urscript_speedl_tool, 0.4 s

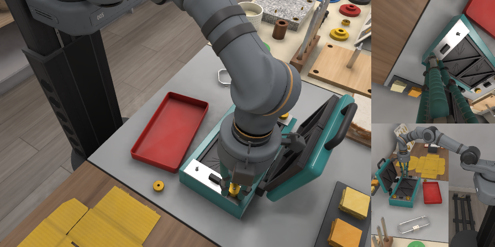R 108 561 290, 0 100 0, -73 0 69, 25. Base. Camera 647, 1 77 64, 100 -1 0

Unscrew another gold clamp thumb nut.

speedl(in_tool([0.001, 0.000, 0.000, 0.00, 0.00, -2.12]), a=5)
rq_move(224)
set_base([0.000, 0.000, 0.000])
